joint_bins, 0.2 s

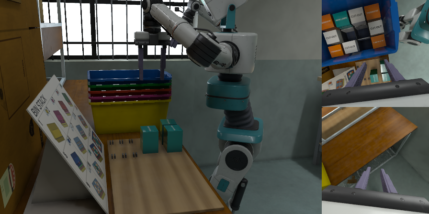R joints 145 73 -106 115 106 -94 57, 425 -327 1209, 44 9 -89, -20 -96 -20, 38. L joints -8 97 43 120 -65 115 -22, 293 394 1138, 1 0 -100, -87 -49 0, 68. Torso joints 387. Base. Camera -95 1447 1330, 30 -91 -27, -95 -32 2

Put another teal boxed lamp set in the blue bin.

128 128 128 128 128 128 128 75 182 126 73 132 127 127 124 135 128 128 128 128
